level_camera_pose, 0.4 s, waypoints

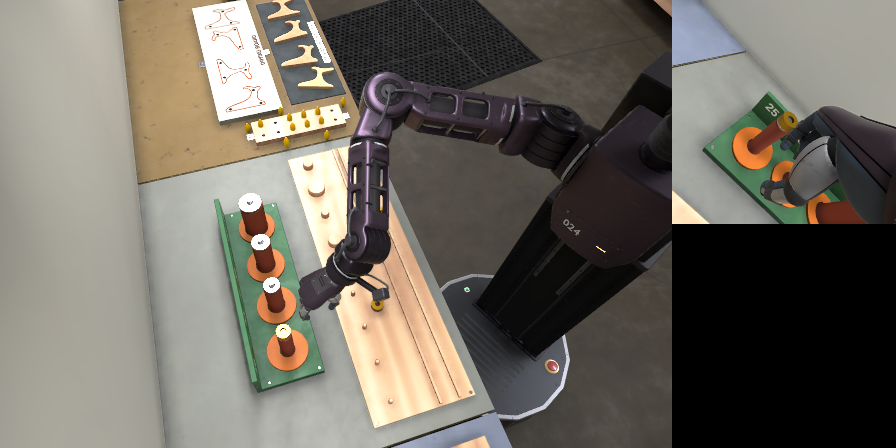R -26 878 340, -1 100 -1, -91 -1 -41, 25, tips 12 13 104, 13 66 105, 6 37 62, -8 34 55, -18 33 50. Base. Camera 1028, 1 85 52, 100 -1 0
R493719335499600499409499459025t500500500i500500500m500500500r500500500l500500500 B500500500

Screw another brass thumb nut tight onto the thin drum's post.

R522741351500600500438500422026m500500499
